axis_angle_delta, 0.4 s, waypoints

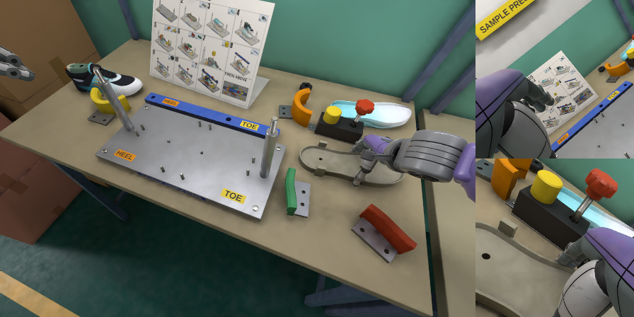R 477 -310 19, 2 7 -100, 96 -26 0, 86, tips 15 0 126, 21 99 126, 4 103 125, -13 113 117. L 370 309 312, 28 -20 -94, -77 54 -34, 96, tips 15 12 123, 21 -106 124, 4 -106 125, -13 -107 122. Base. Head 0 54. Camera 162 0 495, 58 0 -81, 0 -100 0

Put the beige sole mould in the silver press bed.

right position: 0.0 0.0 4.3; rotation: 0.10 -0.73 0.67 0.1; gripper: 6.7; thumb: 0.1 2.3 0.1; index: -0.1 -1.4 0.2; middle: 0.0 -0.8 0.1; ring: 0.0 0.0 0.0
left position: -0.1 0.0 0.0; index: 0.0 0.0 0.0; middle: 0.0 0.0 0.0
base: 0.0 0.0 0.0
